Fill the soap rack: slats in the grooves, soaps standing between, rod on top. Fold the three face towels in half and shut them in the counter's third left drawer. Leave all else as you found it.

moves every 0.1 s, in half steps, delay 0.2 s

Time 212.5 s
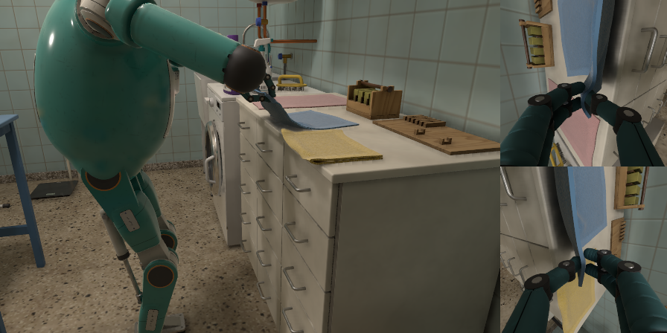C519 R514537521574566516564424514000t500491647i512508648m488508647e500512445 L504535572574566515436575486000t500507647i512494648m488495647e458514635

R502448500494500527500e523428506 L502448500495500528500e526422504
R504440501493500529500e524406502 L504438501493500529500e523406508
R506436499492500533500e519398498 L506436501492500533500e517398508
R506432501492500535500e511396496 L506434501492500535500e509398506
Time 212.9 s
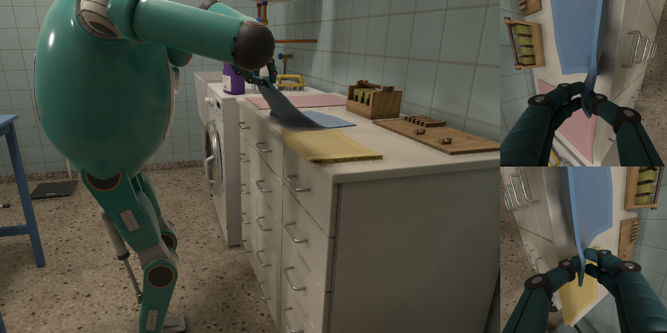C519 R514526521559580512578440517000t500491647i512508648m488508647e504498446 L504524572559580513422560483000t500507647i512494648m488495647e463497636

R504444501494500527500e504416499 L504444501494500527500e503418503
R500472500496500516500e500458498 L500472500497500514500e500458502
L498496500499500506500
hold
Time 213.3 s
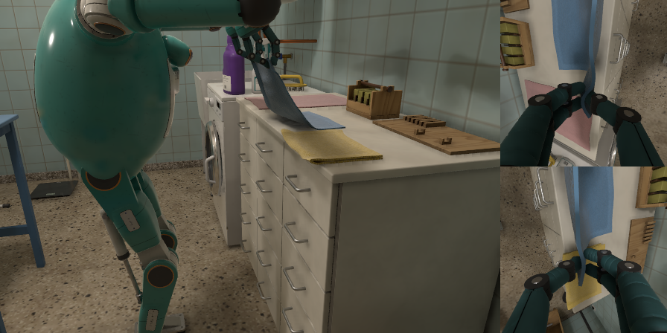C519 R515515521543590509588456519000t500491647i512508648m488508647e506481446 L505514572543590509412544481000t500507647i512494647m488495647e464481637

hold
R500500500
hold
R502500500
